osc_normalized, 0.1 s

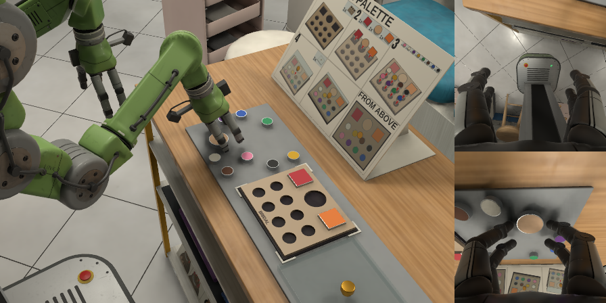R 510 -84 30, 34 -6 -94, 15 99 0, 53, tips 18 -34 147, 18 34 146, -18 33 146, -18 -34 146. L 305 89 110, 0 0 -100, 0 -100 0, 126, tips 18 74 147, 18 -74 147, -18 -74 147, -18 74 147. Base. Camera 44 -822 803, 39 61 -69, 84 -55 -2

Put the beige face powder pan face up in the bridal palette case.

[0.000, 0.000, 0.000, 0.000, 0.000, 0.000, 0.19, 0.000, 0.015, -0.003, 0.000, -0.008, 0.000, 0.000, 0.000, 0.000, 0.000, 0.000, 0.000, 0.000, 0.000, 0.000, 0.000, 0.000, 0.000, -1.00, 0.000, 0.000, 0.000, 0.000, 0.000, 0.000, 0.000, 0.000, 0.000, 0.000, 0.000, 0.000, 0.000, 0.000, 0.000]
